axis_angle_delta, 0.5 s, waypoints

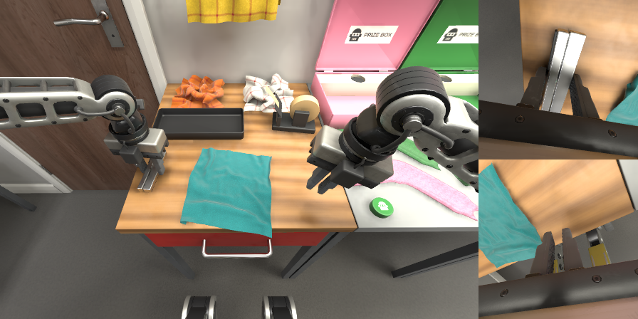R 329 -152 892, 7 20 -98, -33 -92 -21, 13. L 423 217 815, 0 0 -100, -11 -99 0, 33. Base. Head 0 52. Camera 115 0 1246, 62 0 -79, 0 -100 0

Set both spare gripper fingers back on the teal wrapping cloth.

left position: 0.0 -0.1 1.7; rotation: -0.42 0.70 -0.58 0.2; gripper: 2.7
base: 0.0 0.0 0.0
